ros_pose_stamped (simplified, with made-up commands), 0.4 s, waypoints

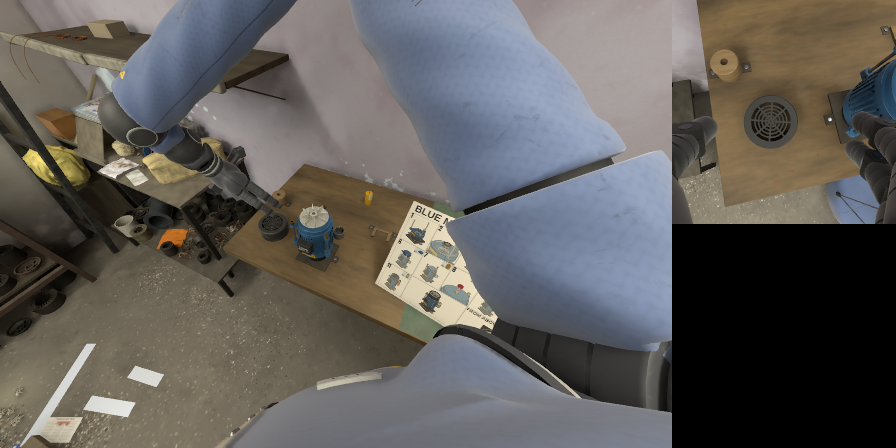R 719 23 216, 23 -41 -88, -87 -49 1, 127, tips 0 -76 177, 15 74 178, -15 74 178. Base. Head -20 49. Camera 131 -28 709, 61 -22 -76, -34 -94 0
pose: {position: {x: 0.7193, y: 0.0226, z: 0.2159}, orientation: {x: 0.839, y: -0.487, z: 0.208, w: 0.124}}
gripper: {position: 0.1273}
thumb: {thumb_x: 0.0000, thumb_y: -0.0758, thumb_z: 0.1766}
index: {index_x: 0.0152, index_y: 0.0744, index_z: 0.1781}
middle: {middle_x: -0.0152, middle_y: 0.0737, middle_z: 0.1784}
base: {forward: 0.0000, left: 0.0000, turn_left: 0.000}
head: {pan: -0.345, tilt: 0.854}

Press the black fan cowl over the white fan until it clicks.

pose: {position: {x: 0.7258, y: 0.0285, z: 0.1049}, orientation: {x: 0.866, y: -0.342, z: 0.339, w: 0.135}}
gripper: {position: 0.1277}
thumb: {thumb_x: 0.0000, thumb_y: -0.0755, thumb_z: 0.1764}
index: {index_x: 0.0152, index_y: 0.0739, index_z: 0.1779}
middle: {middle_x: -0.0152, middle_y: 0.0737, middle_z: 0.1783}
base: {forward: 0.0001, left: 0.0001, turn_left: 0.000}
head: {pan: -0.343, tilt: 0.853}
